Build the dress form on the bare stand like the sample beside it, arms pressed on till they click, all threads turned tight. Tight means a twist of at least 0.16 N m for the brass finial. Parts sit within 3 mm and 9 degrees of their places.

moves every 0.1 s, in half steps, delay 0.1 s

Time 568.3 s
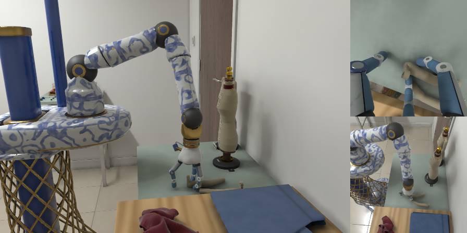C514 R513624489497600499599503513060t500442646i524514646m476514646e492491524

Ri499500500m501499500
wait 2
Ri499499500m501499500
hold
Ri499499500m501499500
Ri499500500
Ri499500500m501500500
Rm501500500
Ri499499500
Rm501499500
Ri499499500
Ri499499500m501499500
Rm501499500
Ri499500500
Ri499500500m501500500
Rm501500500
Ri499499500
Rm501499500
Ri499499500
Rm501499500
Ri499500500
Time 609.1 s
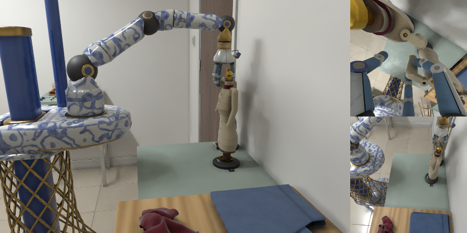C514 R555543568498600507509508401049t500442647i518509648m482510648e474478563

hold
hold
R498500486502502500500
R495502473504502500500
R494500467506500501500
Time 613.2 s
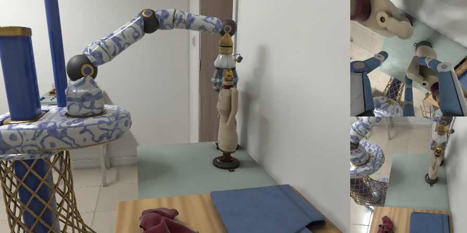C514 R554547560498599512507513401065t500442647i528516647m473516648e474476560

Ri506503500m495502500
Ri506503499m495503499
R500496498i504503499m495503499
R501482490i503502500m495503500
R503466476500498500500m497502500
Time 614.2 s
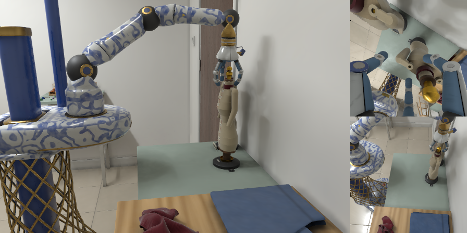C514 R555538550498600508510508401080t500442647i538522647m463522647e475474555

R507486446490496499500
R505500460492498499500
R503514472
R502512486
hold
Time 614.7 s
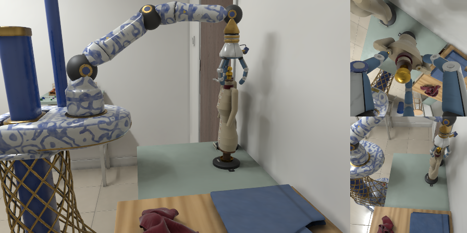C514 R557536537500600500514500401080t500442647i538522647m463522647e477473552

R500500500
hold
hold
R498506500
R498512498
R498514498
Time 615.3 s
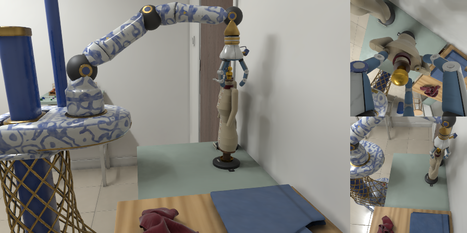C514 R557537536500600500514500401080t500442647i538522647m463522647e477473552

R500514498
R500516500t500499500
R500516500t500499500
R500518500t500499500
R500518502t500498501
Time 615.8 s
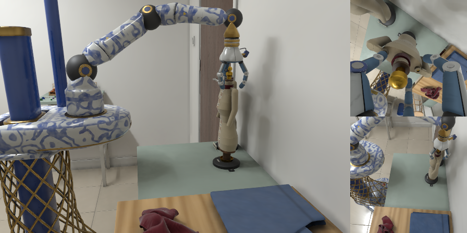C514 R557539536500600502514502401081t500441646i538522647m463522647e477473552

R500518502t500499502
R501520504t500501502
R501522504t500502502
hold
Rt500502501
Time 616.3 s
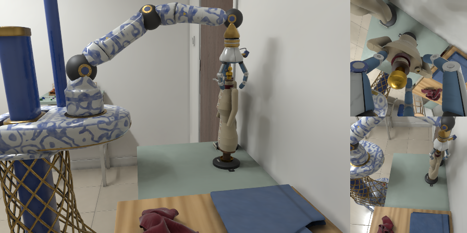C514 R557540535500600504513504401081t500441647i538522647m463522647e477473551

Rt500501501
R501524504
Rt500499500
hold
Rt500499500
Rt500499500
hold
R501518504t500507501i508505500m492504500
R501504506486500500500t500503501i512507500m487507500
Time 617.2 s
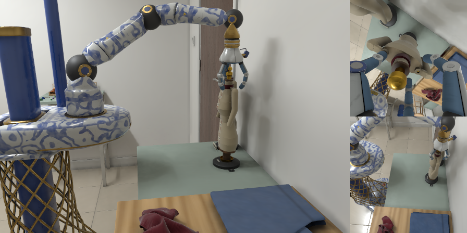C514 R557540536500600505513505401081t500441646i538522647m463522647e477473551

R503486508482500500500t500497501i515509499m484509499
R503470506482500500500t500494501
R500452504t500494500
R496438501i503502500
R488430502m499501500
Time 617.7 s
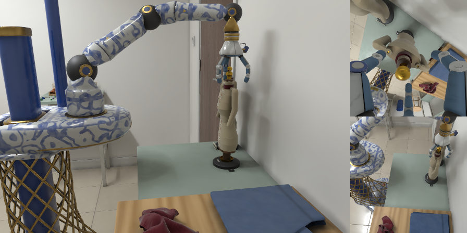C514 R557532537500600496514496401108t500437647i553531646m446531646e476473552

R458440501
R426454499502500500500
R404470496e410430523
R398480495502500500500e405434516
R400486495504500502500e407438504
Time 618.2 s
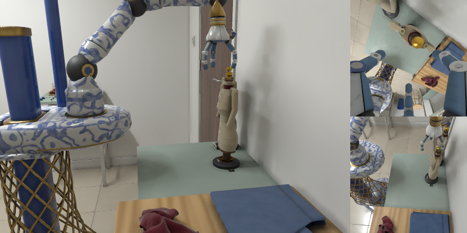C514 R540520536501600497513497401111t500437647i555532646m446532646e463460554

R404488496e411444489
R414490495502498502500e420452482
R428492497502498502500
R444494497502500502500
R458496497
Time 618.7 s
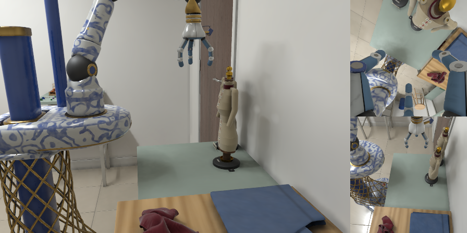C514 R518517536501600500514500401111t500437647i555532646m446532646e440446551

R476498499
hold
hold
hold
hold
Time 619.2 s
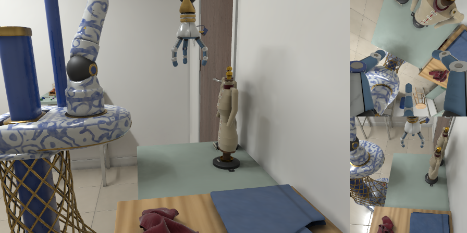C514 R514516536500600500514500401111t500437647i555532646m446532646e434443548

hold
hold
hold
hold
hold
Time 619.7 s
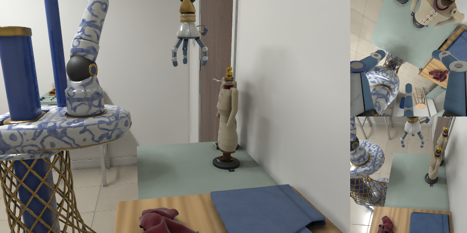C514 R514516536500600500514500401111t500437647i555532646m446532646e434443548

hold
hold
hold
hold
hold
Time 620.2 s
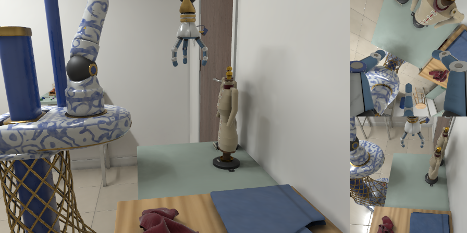C514 R514516536500600500514500401111t500437647i555532646m446532646e434443548

done
